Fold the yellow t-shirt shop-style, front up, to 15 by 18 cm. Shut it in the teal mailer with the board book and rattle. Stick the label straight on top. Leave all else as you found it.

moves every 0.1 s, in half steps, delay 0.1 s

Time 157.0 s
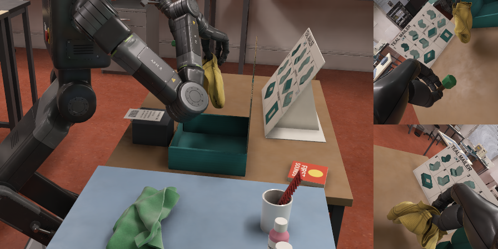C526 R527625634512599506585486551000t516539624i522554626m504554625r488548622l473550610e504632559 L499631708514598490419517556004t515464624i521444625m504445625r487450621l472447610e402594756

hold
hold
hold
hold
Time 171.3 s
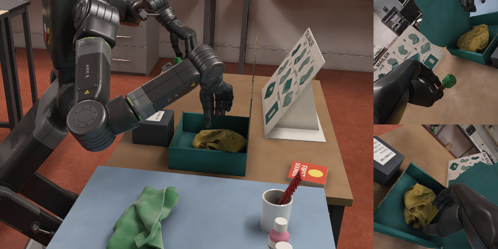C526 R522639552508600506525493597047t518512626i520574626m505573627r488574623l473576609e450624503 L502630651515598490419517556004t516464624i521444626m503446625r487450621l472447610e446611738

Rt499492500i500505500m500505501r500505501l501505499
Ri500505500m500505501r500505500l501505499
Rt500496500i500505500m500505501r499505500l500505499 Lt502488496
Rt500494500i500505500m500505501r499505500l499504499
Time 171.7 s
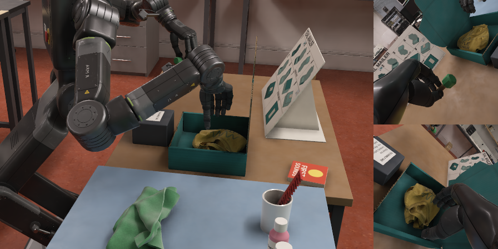C526 R522639552508600506525493597062t516503626i521580626m505579628r488581624l474582608e450624503 L502630651515598490419517556004t516464624i521444626m503446625r487450621l472447610e446611738

Rt500493499i500505500m500505501r499505500l499504499
Rt499493499i500505500m500505501r500505500l499504499
Rt499490497i501505499m500505500r500505500l499504499
R502500506t499492498i501505500m500505500r500505500l499504499
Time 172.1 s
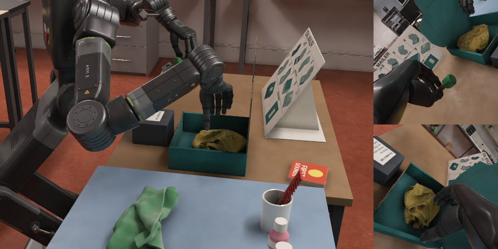C526 R522639552508600506525493597076t516495625i521586626m505585629r487587624l473587607e450624503 L502630651515598490419517556004t515464624i521444626m503446625r487450621l472447610e446611738

R506506511502498499500i501505499m500506500r500505500l499504499
R508512517502496499500i500505499m500506500r500505500l499504499
R510518522504496499500i500505499m500506500r500505499l499504499
R513522526506496501500i500505499m500506500r500505499l499504499
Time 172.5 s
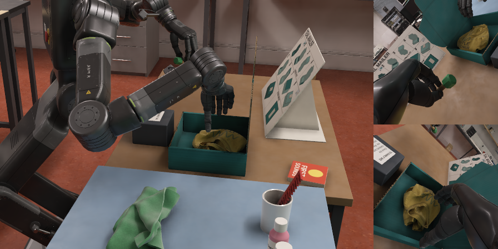C526 R523641554508599507523492597089t515488623i522593625m505592629r487593624l472592606e450625503 L502630651515598490419517556004t515464624i521444626m503446625r487450621l472447610e446611738

R512526524506494501500i500505499m500506500r500505499l499504499
R509528521504492499500i500505499m500506500r500505499l499504498
R507530518506494498500i500505499m500506500r499505499l500504498
R504532515506496498500i500505499m500506499r499505499l500504498
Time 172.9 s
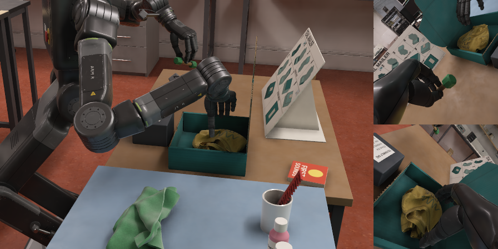C526 R525648559508599512518487597096t515488623i522600624m505600629r487600623l471598604e452627505 L502630651515598490419517556004t515464624i521444626m503446625r487450621l472447610e446611738

R500534510504496499500i500505499m500506499r499505499l499504498
R498538507504496499500i500505499m500506499r500505499l499504498
R499538506504496499500i501505499m500506499r500505499l499504498 Lt501488496m501501500
R499540506504496499500i501505499m500506499r500505498l499504498
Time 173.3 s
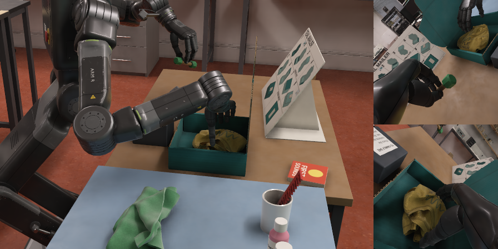C526 R525655561508599515516484597096t515488623i522605623m505607628r486605622l470602602e451629506 L502630651515598490419517556004t515464624i521444626m503446625r487450621l472447610e446611738

R499538506504498499500i501505499m500506499r500505498l499504498
R499538508506498498500i500505498m500506498r500505498l499504498
R500534510509498495500i500505498m500506498r500505498l499504498
R500528510509498495500i500505498m500505498r499505498l499504498
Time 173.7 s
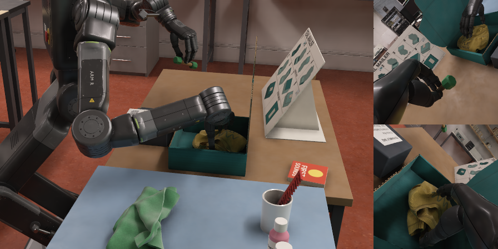C526 R525663562509598519513480597096t515488623i523611621m504614627r486611619l469607599e449633509 L502630651515598490419517556004t514464624i521444625m504445626r487450621l472447610e446611738

R501520507507500497500i500505498m500505498r499505498l499504498
R501512504506500498500i500505498m500505498r499505498l499504497
R501504504i500505498m500505498r500505498l499504497
R500500503i501505498m500505498r500505498l499504497
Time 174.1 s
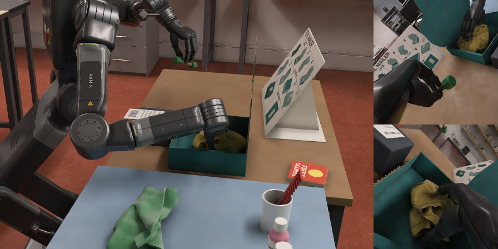C526 R526667563511596525512474596096t515488623i523618619m504621624r485617617l467612597e447636512 L502630651515598490419517556004t514464624i521444625m504445626r487450621l472447610e446611738

Rm500505498r500505497l499502498
Ri500502499m500505498r500505497l499502498 Lt503488496m500503498
R500498503m500505498r500505497
R499498506m500505497l500501500
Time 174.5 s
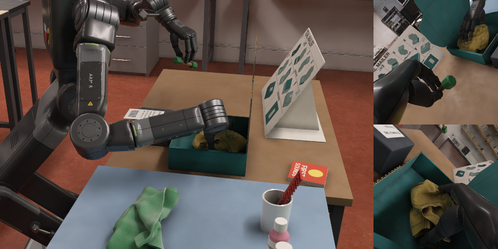C526 R526667563511596525512474596096t515488623i524621617m504627622r485623614l466615594e447636512 L502630651515598490419517556004t515464624i521444625m504445625r487450621l472447610e446611738

R499498511504500499500i500502499m500505497r500503499
R497498513506500498500i500502499m500505497l500501500
R499500508m500505497r500502499
Ri500502499m500504497r499503499
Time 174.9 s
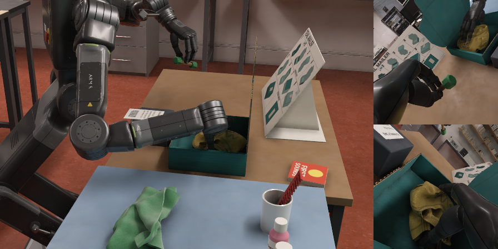C526 R525667565512595527512471595096t515488623i523624615m504634618r485627612l466616594e446637513 L502630651515598490419517556004t515464624i521444625m504445625r487450621l472447610e446611738

R500498503i500502499r499503498
hold
Ri500502499r500501499
hold
R501500504502500499500i500502499 Lm500501499
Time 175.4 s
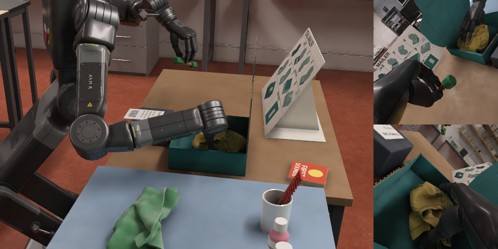C526 R525667565512596527512471595096t515488623i524625614m504636616r484630610l466616594e446637513 L502630651515598490419517556004t515464624i521444625m504445625r487450621l472447610e446611738

R499500508503500497500
R499500511503500495500
R500500510504498492500i501502499
R506498508505498491500
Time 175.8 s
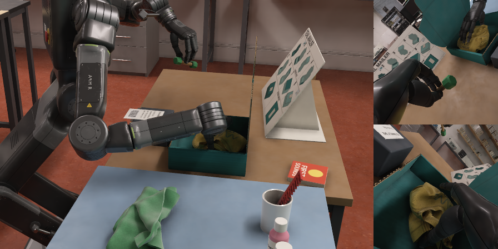C526 R525668567514595529511469594096t515488623i524627613m504636616r484631610l466616594e445639514 L502630651515598490419517556004t515464624i521444625m504445625r487450621l472447610e446611738

R514498504506496488500i500502499
R520498502503496485500
R520498499500496484500
R518498501497496484500i500502499
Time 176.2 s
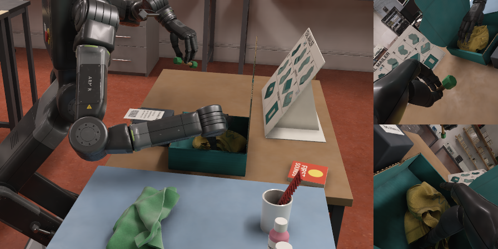C526 R528668567521592532506466594096t515488623i524629612m504636616r484631610l466616594e446640516 L502630651515598490419517556004t515464624i521444625m504445625r487450621l472447610e446611738

R517500499497496484500
R517502499497496484500i500502499
R519502498495496484500
R517500499495496484500
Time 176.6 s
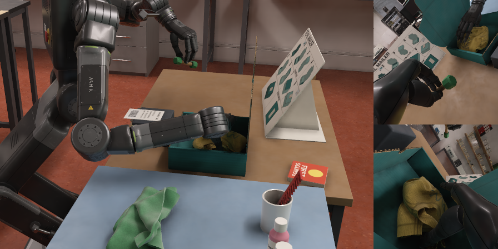C526 R532668567530590532500467594096t516488623i524629611m504636616r484631610l466616594e447641517 L502630651515598490419517556004t515464624i521444625m504445625r487450621l472447610e446611738

R517500499496496485500
R516500497497498487500i500499500
R516500497497498487500
R513500497496498488500
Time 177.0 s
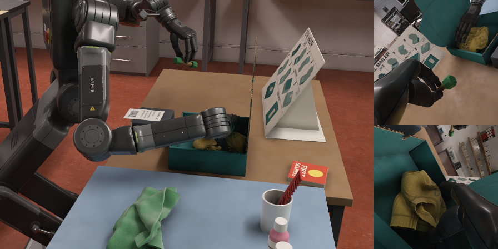C526 R536668566539587530494470595096t516488623i524631610m504636616r484631610l466616594e448642518 L502630651515598490419517556004t515464624i521444625m504445625r487450621l472447610e446611738

R512500498497498490500i500498501
hold
R501500502i500498502
Ri500498502
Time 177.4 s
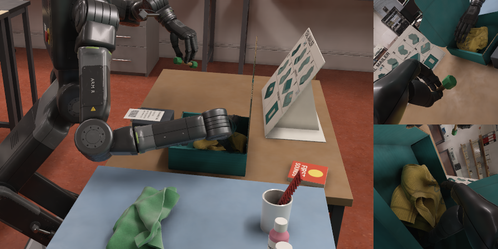C526 R539668566544585529491472596096t516488623i524628611m504636616r484631610l466616594e448642519 L502630651515598490419517556004t515464624i521444625m504445625r487450621l472447610e446611738

hold
Ri500501500
R501498502
R505500503499498496500i500503498
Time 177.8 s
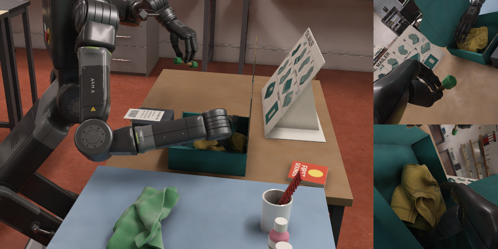C526 R539669566544585529491472596096t516488623i524628612m504636616r484631610l466616594e448642519 L502630651515598490419517556004t515464624i521444625m504445625r487450621l472447610e446611738

R508500504497496493500
R509500505495494491500i500502499
R508500504495496491500
R505500503498498494500
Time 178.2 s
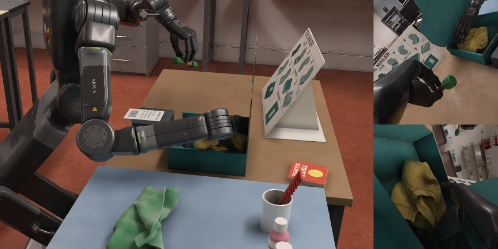C526 R541669566548583529487474596096t515488623i524630611m504636616r484631610l466616594e449643519 L502630651515598490419517556004t515464624i521444625m504445625r487450621l472447610e446611738

R501500502 Lt504488496m500501500
hold
hold
hold
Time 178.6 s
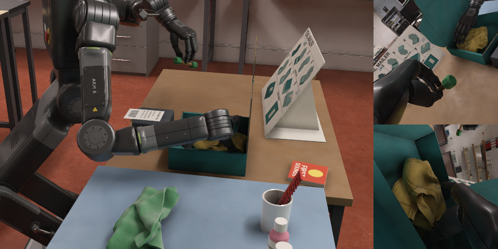C526 R541669566549582529486475596096t516488623i524631610m504636616r484631610l466616594e449643520 L502630651515598490419517556004t515464624i521444625m504445625r487450621l472447610e446611738

hold
R499492498500502503500
R496486495499504506500
R494478492498504510500
R494472489498506510500
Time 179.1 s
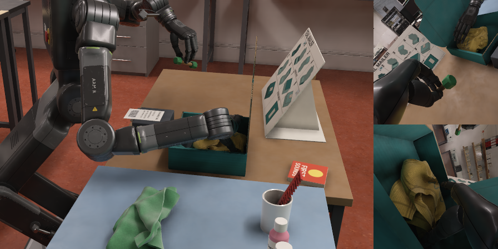C526 R541668565548583528488475596096t515488623i524631610m504636616r484631610l466616594e449642519 L502630651515598490419517556004t515464624i521444625m504445625r487450621l472447610e446611738

R493468488497508513500
R494478492
hold
R500498503501500502500
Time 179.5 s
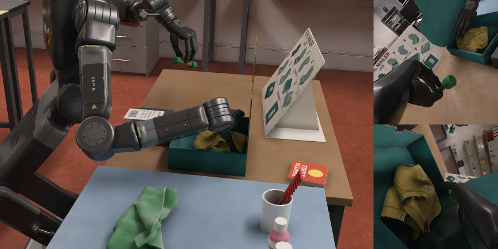C526 R539663563543587524494476597096t515488623i524631610m504636616r484631610l466616594e450639515 L502630651515598490419517556004t515464624i521444625m504445625r487450621l472447610e446611738

hold
hold
R499490498500502503500
R496482495499502508500
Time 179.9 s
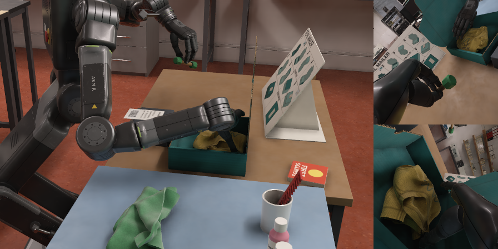C526 R539663563542587525494475597096t515488623i524631610m504636616r484631610l466616594e450639516 L502630651515598490419517556004t515464624i521444625m504445625r487450621l472447610e446611738

R492474493500504513500
R489470493500506516500
R485472497502506519500
R480472501505506522500
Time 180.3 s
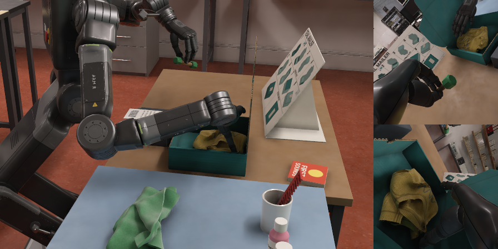C526 R538659561536590524499475597096t515488623i524631610m504636616r484631610l466616594e451637513 L502630651515598490419517556004t515464624i521444625m504445625r487450621l472447610e446611738

R475476507507506525500
R469480512509506527500
R466488515509504524500
R469494515509502521500
